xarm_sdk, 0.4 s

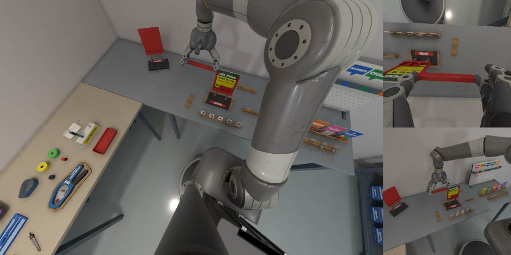R 494 418 313, 0 1 -100, -14 99 1, 126, tips 0 -77 176, 30 95 176, 0 72 178, -30 95 176. Base. Camera -11 185 816, 31 18 -93, 50 -87 0
arm.set_servo_cartesian([494.2, 418.1, 312.8, 179.6, -0.1, -171.7])
arm.set_gripper_position(704)
arm.move_thumb(0.0, -77.4, 176.0)
arm.move_index(30.3, 94.9, 175.7)
arm.move_middle(0.0, 72.1, 178.4)
arm.move_ring(-30.3, 95.2, 175.9)
base.move(0.0, 0.0, 0.0)

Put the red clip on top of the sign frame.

arm.set_servo_cartesian([523.3, 341.3, 365.5, 180.2, -0.3, -171.5])
arm.set_gripper_position(621)
arm.move_thumb(0.0, -66.2, 177.4)
arm.move_index(30.3, 94.5, 175.8)
arm.move_middle(0.0, 56.0, 179.5)
